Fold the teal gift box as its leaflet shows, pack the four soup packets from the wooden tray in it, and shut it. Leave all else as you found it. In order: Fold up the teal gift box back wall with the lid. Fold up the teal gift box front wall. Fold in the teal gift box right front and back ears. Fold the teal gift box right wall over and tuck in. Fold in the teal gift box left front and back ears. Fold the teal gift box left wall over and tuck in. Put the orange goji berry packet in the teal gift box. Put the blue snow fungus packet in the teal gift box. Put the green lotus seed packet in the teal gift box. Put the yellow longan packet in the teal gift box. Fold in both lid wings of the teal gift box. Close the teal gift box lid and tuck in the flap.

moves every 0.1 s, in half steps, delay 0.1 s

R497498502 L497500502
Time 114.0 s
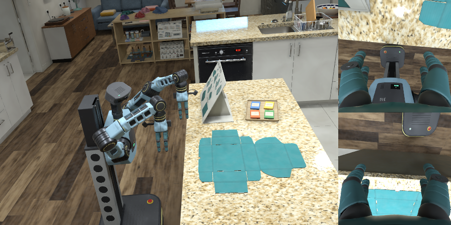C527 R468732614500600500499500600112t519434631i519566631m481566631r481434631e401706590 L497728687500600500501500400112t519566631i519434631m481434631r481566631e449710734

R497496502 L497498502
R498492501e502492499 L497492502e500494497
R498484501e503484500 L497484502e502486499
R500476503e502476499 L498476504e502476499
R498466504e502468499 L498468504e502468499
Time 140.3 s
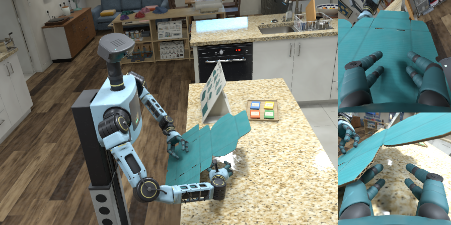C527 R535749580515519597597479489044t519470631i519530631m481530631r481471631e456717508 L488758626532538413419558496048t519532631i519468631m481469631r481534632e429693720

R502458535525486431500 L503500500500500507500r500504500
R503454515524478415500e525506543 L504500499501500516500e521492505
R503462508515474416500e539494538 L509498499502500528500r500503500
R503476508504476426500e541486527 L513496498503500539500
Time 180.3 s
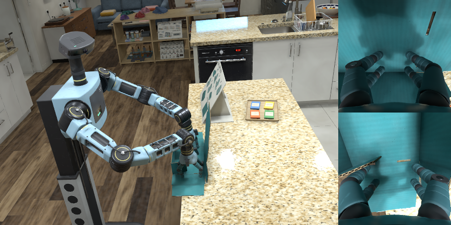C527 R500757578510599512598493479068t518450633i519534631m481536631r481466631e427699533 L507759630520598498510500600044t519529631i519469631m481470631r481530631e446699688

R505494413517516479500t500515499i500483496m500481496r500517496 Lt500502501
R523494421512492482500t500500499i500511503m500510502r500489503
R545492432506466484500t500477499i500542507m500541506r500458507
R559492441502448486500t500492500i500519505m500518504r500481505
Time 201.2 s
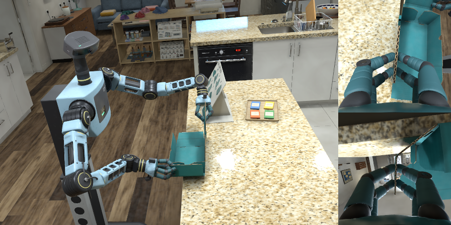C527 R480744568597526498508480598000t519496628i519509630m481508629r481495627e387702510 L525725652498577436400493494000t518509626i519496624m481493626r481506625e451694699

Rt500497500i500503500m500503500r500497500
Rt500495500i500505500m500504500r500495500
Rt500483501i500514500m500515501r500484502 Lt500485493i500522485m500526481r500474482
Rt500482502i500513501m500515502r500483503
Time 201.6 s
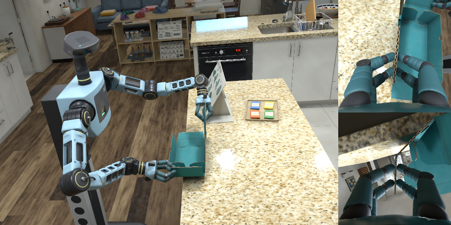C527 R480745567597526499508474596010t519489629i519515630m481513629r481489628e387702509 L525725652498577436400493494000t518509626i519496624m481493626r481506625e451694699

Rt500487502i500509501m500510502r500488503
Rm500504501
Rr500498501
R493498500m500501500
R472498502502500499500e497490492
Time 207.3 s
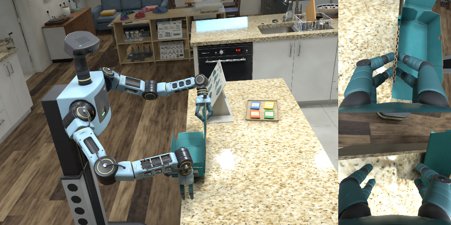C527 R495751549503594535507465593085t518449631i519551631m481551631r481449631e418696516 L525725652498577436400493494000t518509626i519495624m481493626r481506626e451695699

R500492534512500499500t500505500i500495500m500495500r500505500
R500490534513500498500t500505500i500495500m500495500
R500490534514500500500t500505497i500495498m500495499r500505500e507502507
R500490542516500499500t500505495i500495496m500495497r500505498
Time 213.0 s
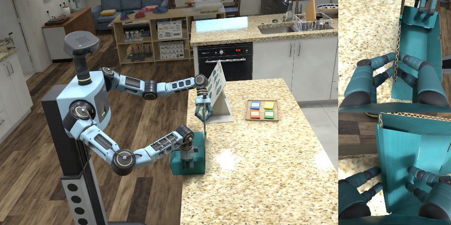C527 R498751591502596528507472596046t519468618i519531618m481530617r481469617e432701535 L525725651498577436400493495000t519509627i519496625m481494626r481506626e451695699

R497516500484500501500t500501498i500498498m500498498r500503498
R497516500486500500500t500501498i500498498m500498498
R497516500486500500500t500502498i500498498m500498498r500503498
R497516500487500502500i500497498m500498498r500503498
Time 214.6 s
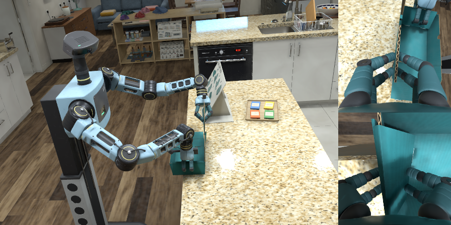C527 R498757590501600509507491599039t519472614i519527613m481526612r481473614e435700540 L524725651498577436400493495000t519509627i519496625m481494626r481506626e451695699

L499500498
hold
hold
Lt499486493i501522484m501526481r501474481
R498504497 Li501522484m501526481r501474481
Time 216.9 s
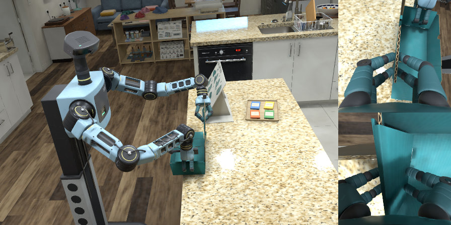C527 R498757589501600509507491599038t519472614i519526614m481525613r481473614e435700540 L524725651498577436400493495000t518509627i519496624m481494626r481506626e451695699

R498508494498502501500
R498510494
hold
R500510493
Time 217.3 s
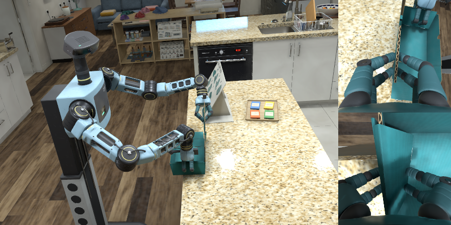C527 R498758589501600509508491599038t519472614i519526613m481525612r481474614e435700540 L524725651498577436400493495000t518509627i519496624m481494626r481506626e451695699

R500510493497500500500
hold
R500510493
hold
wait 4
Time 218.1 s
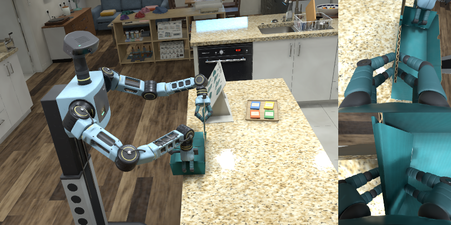C527 R498758589501600508507492599039t519472614i519527613m481526612r481474614e435700540 L524725651498577436400493495000t518509627i519496624m481494626r481506626e451695699

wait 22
R498498497508502501500
R498486501517502500500
R500474503526500499500i500500501m500500501r500499500
R499466506530500498500t500499500i500501500m500502501r500498500
R499466506539500497500i500502499m500503500r500497500
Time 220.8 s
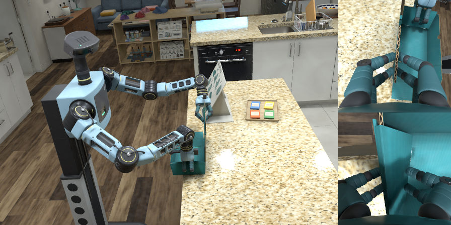C527 R498756590501598517508483598039t519472614i519527614m481527614r481473614e433701537 L525725651498577436400493495000t518509627i519496624m481494626r481506626e451695699

R497470502548500496500i500502500m500502500r500499500
R499474498555500495500t500501498i500500498m500501499r500501498
R499478496555500495500t500500499i500501500r500501500
R498484494551500496500t500505499i500493498m500494498r500507498
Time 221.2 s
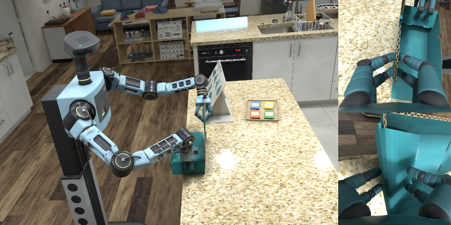C527 R498751591503591542507458590043t519471614i519530614m481529613r481470614e427703532 L525725651498577436400493495000t518509627i519496624m481494626r481506626e451695699

R498490494544500496500t500503500i500494499m500495499r500506499
R498494494539500497500t500503499i500494498m500495498r500506498
R498496494537500496500t500502498i500497498
R498496494537500496500r500504497
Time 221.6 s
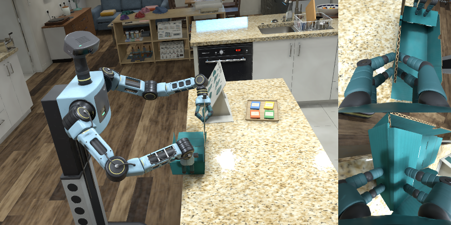C527 R498749590505577564506436577035t519473613i519525612m481524612r481473613e423706530 L525725651498577436400493495000t518509627i519496624m481494626r481506626e451695699

R497496495537500496500t500502498i500498498m500499499
R498498494537500496500m500498498r500504497
R498498494538500495500t500502498i500498498m500498498r500504497
R498498494539500497500t500503497i500497497m500497497r500505496
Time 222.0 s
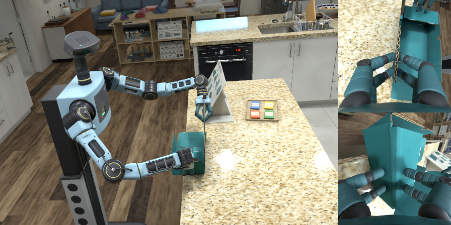C527 R498748589506562578505422562031t519475611i519523611m481523610r481475611e420709530 L525725651498577436400493495000t518509627i519496624m481494626r481506626e451695699

R497498495535500498500
Rt500504498i500496497m500496498r500506497
Rr500504498
Ri500497499m500497499
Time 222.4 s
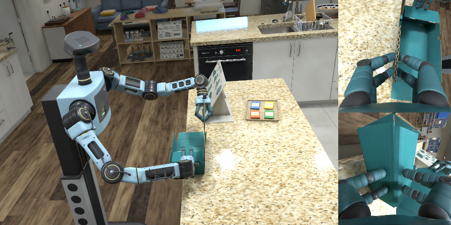C527 R498748589507548588504412548024t519479608i519520607m481519608r481480608e419711532 L525725651498577436400493495000t518509627i519496624m481494626r481506626e451695699

Rt500503499i500497499m500497499r500504499
Rt500503499i500496499m500496499r500504499 L497498500
R497498502502500499500t500503499i500496499m500496499r500505499
R497496502504500499500t500500502i500501502m500501502r500500502
R496496501509500499500t500499501i500501501m500501501r500500501
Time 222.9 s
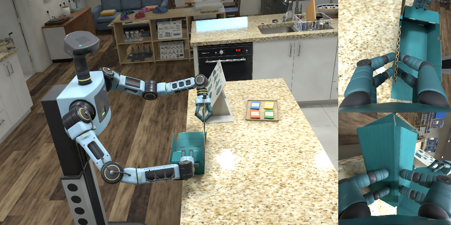C527 R498748589507547588504412547016t519483607i519515606m481515607r481483607e418712532 L525725651498577436400493495000t518509627i519496624m481494626r481506626e451695699

R496498501513500498500t500500501i500499500m500499500r500501500
R496504501t500500501i500501502m500501501r500500502
R496508501502500499500t500501501 L496500501
R497512502494500502500t500501500i500499500m500499500r500501501
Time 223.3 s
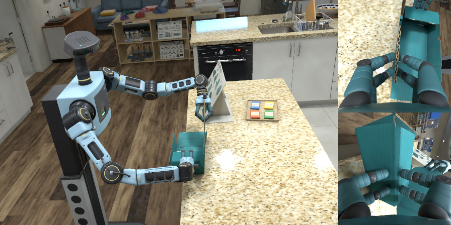C527 R498748588507542591503409542017t519483608i519516608m481516608r481484607e418712533 L525725651498577436400493495000t518509627i519496624m481494626r481506626e451695699

R498514504490500502500t500502499i500497499m500496499r500502500
R498514504491500501500i500496498m500496498r500502499
hold
hold
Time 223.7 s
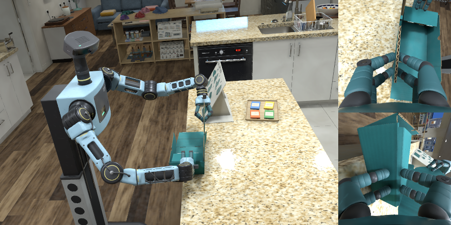C527 R498748588507545589504411545017t519484608i519517608m481517608r481485607e418712533 L524725651498577436400493495000t518509627i519496624m481494626r481506626e451695699

Rm500496499
Rt500499500i500497499m500497499r500500501
Rr500499501
R497506502496500501500
R495496503491500501500t500497501i500501500m500500499r500496502
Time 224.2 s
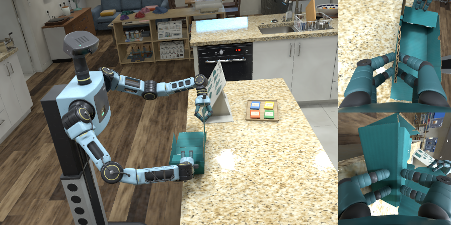C527 R498749589507546589503411546018t519484608i519518608m481517608r481485607e418712533 L524725651498577436400493495000t518509627i519496624m481494626r481506626e451695699

R492486503488500501500t500493502i500505501m500505501r500492503
R492484496487502502500t500488505i500511505m500512505r500487506
R491484484488502501500t500493501i500508502m500508502r500491502
R490496465491502501500t500487508i500514509m500514509r500483509
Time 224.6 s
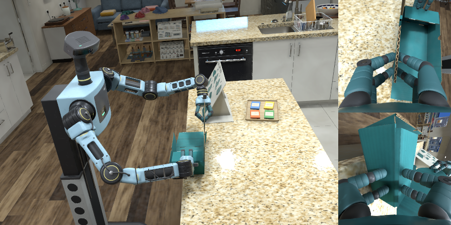C527 R498747588508552585505414551032t519475611i519523610m481523610r481477610e417711530 L525725651498577436400493495000t518509627i519496624m481494626r481506626e451695699

R491508452493500500500t500496503i500506504m500506504r500490505
R491522442493500500500t500491507i500510507m500510507r500484509
R491528435488500501500t500493506i500509507m500508506r500490507
R487526426478500503500i500509506r500494504
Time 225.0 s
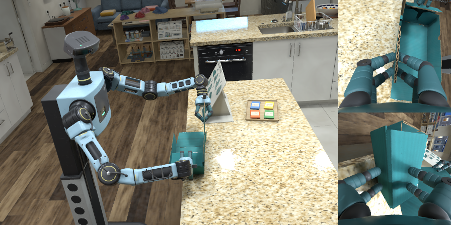C527 R496749581508556583505417555051t519466617i519534617m481534617r481464618e416710527 L524725651498577436400493495000t518509627i519496624m481494626r481506626e451695699

R481520421468498503500t500496504i500507506m500505505r500499503
R469514424465494502500i500504505m500502504
R454510434470486502500m500501503
R435508453478478500500i500498501m500500501
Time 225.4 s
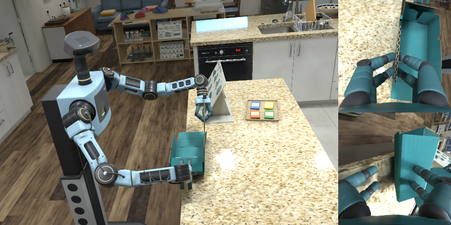C527 R493752568506568573505427568066t519460622i519543624m481540623r481460622e413706521 L525725651498577436400493495000t518509627i519496624m481494626r481506626e451695699

R421508470486472500500t500502500i500496500m500497500r500503500
R412508486491466501500t500505499i500491499m500493499r500507499e467486470
R417508497496468501500t500501500i500497499m500499500r500501500
R442504501498476501500t500503499i500494499m500495499r500505499 Lt501485492i500522484r500474481
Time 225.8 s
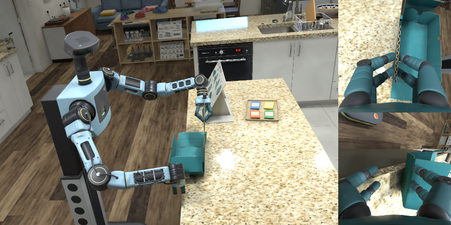C527 R481754563495574567494433574058t519463622i519538624m481537623r481464622e407704516 L524725651498577436400493495000t518509627i519496624m481494626r481506626e451695699

R468502503t500505498i500491498m500491498r500509498
Rt500507498i500489498m500489497r500511497
Rt500497499i500504497m500504498r500495499
hold
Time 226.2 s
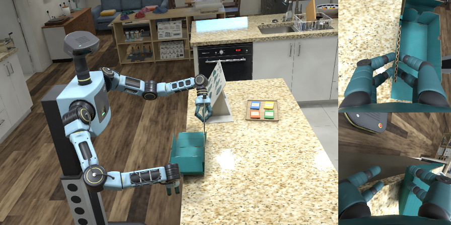C527 R475755563490574566489433573045t519468620i519529623m481529621r481472620e406704515 L525725651498577436400493495000t519509627i519496624m481494626r481506626e451695699

hold
hold
hold
R494498502
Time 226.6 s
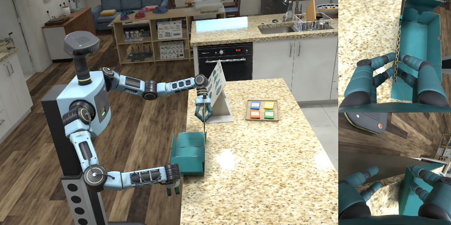C527 R475755563490574566489433573060t519462620i519538621m481538620r481462621e406704515 L525725651498577436400493495000t519509627i519496624m481494626r481506626e451695699

R493496500
hold
R496498501
hold
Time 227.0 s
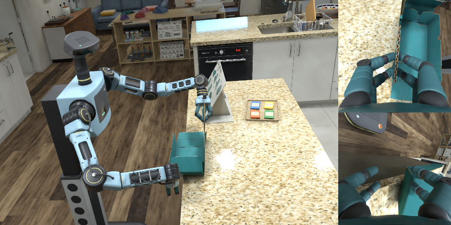C527 R475754563490574566489433573060t519462620i519538621m481538620r481462621e405703515 L525725651498577436400493495000t519509627i519496624m481494626r481506626e451695699

hold
R499498523513500501500t500501500i500498500m500498500r500502500
R502498545525500504500t500506499i500491499m500492499r500509499
R503494564535500505500t500503499i500495499m500495499r500505499
R505488570536500506500t500509497i500485496m500486496r500515496
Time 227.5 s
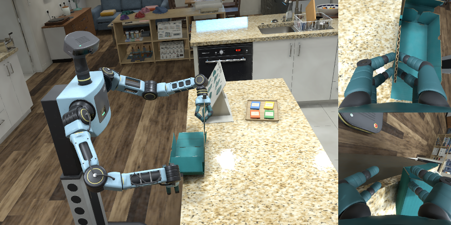C527 R475754568489567574490425566051t519466619i519533620m481533619r481467620e406706517 L524725651498577436400493495000t519509627i519496624m481494626r481506626e451695699

R505484567529500504500t500514495i500479491m500479492r500521491
R504480561521500505500t500513494m500480492 L498500501
R503478554511500502500t500494500i500510500m500507500r500490500
R504476548504500502500t500493499i500512500m500510500r500488500
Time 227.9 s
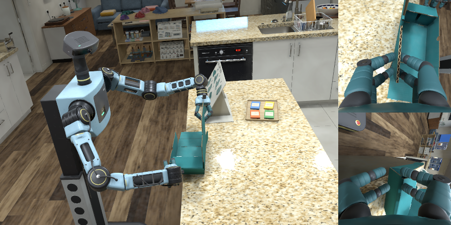C527 R476750578488555583491417554024t519477615i519517613m481520613r481483614e408709521 L524725651498577436400493495000t519509627i519496624m481494626r481506626e451695699

R503474547493500500500t500487504i500519505m500522506r500481505
R500472546482500498500t500491504i500513504m500520505r500487504
R498472546468500496500m500509504
R498474546458500493500t500495504i500506504m500505504r500494504
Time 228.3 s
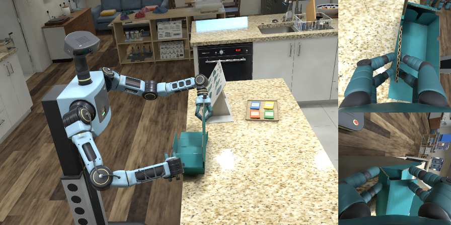C527 R477746585488562578491421561057t519463619i519536619m481539620r481464619e410709522 L525725651498577436400493495000t519509627i519496624m481494626r481506626e451695699

R499482540450500491500m500501503r500497504
R500494534447500491500t500498504i500502504m500501504r500498505
R498502528444502490500t500499502m500500502r500499504
R497510524444500490500i500501502
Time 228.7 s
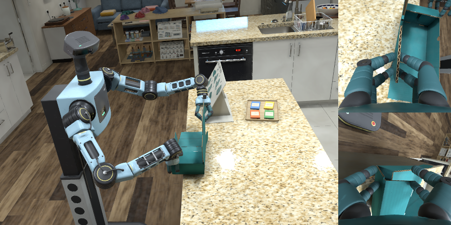C527 R477745591491582557488442581063t519460623i519540623m481541623r481459624e415706522 L525725651498577436400493495000t519509627i519496624m481494626r481506626e451695699

R497518519444500490500r500500502
R498524514447500491500m500499500r500501501
R497520510461500493500
Rr500501499
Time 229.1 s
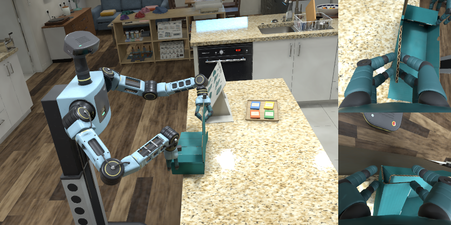C527 R477749593495595531486469594064t519460623i519540623m481540623r481459625e421705526 L525725651498577436400493495000t519509627i519496624m481494626r481506626e451695699

Rm500500501
hold
Rr500501499
hold
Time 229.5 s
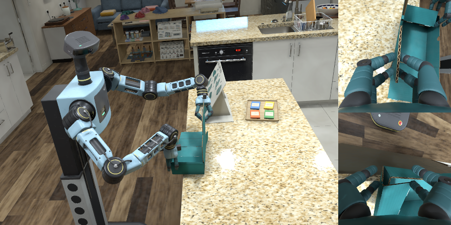C527 R477750593496596527485472595064t519460623i519540623m481540624r481460624e422705527 L525725651498577436400493495000t519509627i519496624m481494626r481506626e451695699

R500500503497506500500r500501499
R500502507497514500500m500500499
R501502509494522499500t500501499i500499499m500499499r500501499
R501502512494528499500r500501499
R502502510494530499500t500501499m500499499r500501499
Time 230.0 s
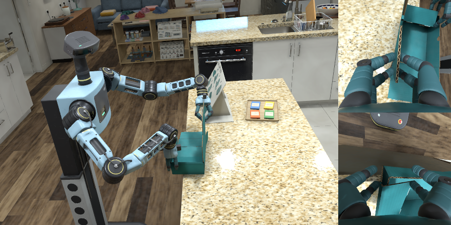C527 R477750593498597526493474596063t519460623i519540623m481540623r481460623e422705528 L525725651498577436400493495000t519509627i519496624m481494626r481506626e451695699

R504504509496530501500m500499498r500502498
R507504507498530501500t500500499i500500499
R509504506498530501500t500500499
R508502504500526500500r500503499
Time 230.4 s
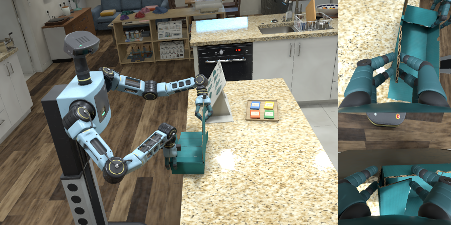C527 R478751595502597524509476597061t519461622i519539622m481539621r481460622e422707529 L525725651498577436400493495000t519509627i519496624m481494626r481506626e451695699

hold
hold
R498500501
hold
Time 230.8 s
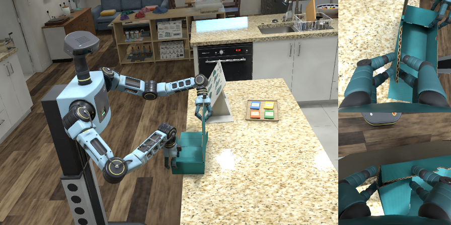C527 R479751595504597523518476595061t519461621i519538622m481539621r481461621e422707530 L525725651498577436400493495000t519509627i519496624m481494626r481506626e451695699

Rm500499500
R498500501497500500500t500502498i500499498
R497500502491502501500t500504499i500494499m500493499r500507499
R498502504482502503500t500505500i500493499m500492499r500509499
R497506502481502504500r500508499
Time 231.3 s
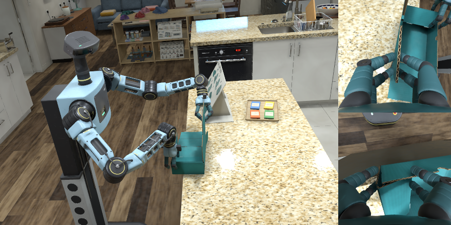C527 R479751595504598519519480596054t519464620i519535621m481536621r481463621e423707531 L525725651498577436400493495000t519509627i519496624m481494626r481506626e451695699

R497510500481500504500t500502499i500496499m500495498r500507498
R496510498485500503500t500501499
R497512495485500503500m500497499
R497512495487500502500t500501499i500499499m500497499r500504498
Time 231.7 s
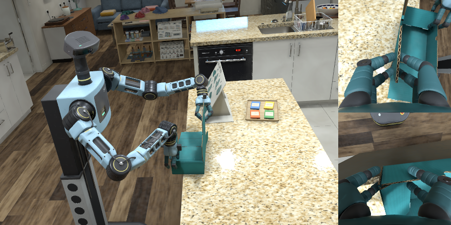C527 R479753595502599510519490598048t519467620i519531620m481532619r481467620e426707534 L525725651498577436400493495000t519509627i519496624m481494626r481506626e451695699

R497514495487500502500t500502498i500498498m500496498r500505498
R497514495488500501500i500497498m500496498
R497514495490500502500t500502498i500497498m500496498r500504498
R495514493491498501500t500503499i500496498m500495498r500505498
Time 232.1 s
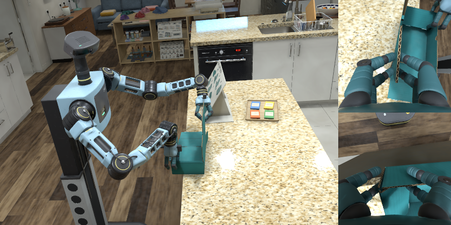C527 R479755594501600503519497598044t519469618i519529618m481530618r481470618e427706535 L525725651498577436400493495000t519509627i519496624m481494626r481506626e451695699

R495516493491498501500t500504498i500495497m500494497r500507497
R495516493491498501500t500504498i500495497m500493497r500507497
R497514495492500503500t500504497i500495497m500493496r500508496
R497514495492500503500t500504497i500495497m500493496r500508496
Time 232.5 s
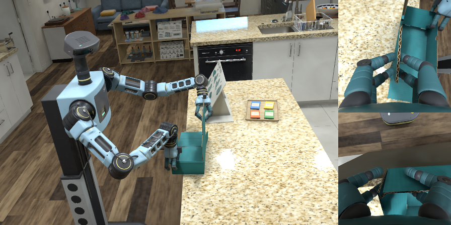C527 R478757593500600498519502598034t519473615i519524615m481525615r481474615e428707536 L525725651498577436400493495000t519509627i519496624m481494626r481506626e451695699

R497514492494498502500t500504496i500494496m500493495r500508495
R497514492493498500500t500504497i500494496m500492495r500508495
R497512492493498500500t500506494i500493493m500491492r500509493
Rt500507492i500492491m500489490r500510491 Lt499485492i501522485m501527481r501474481
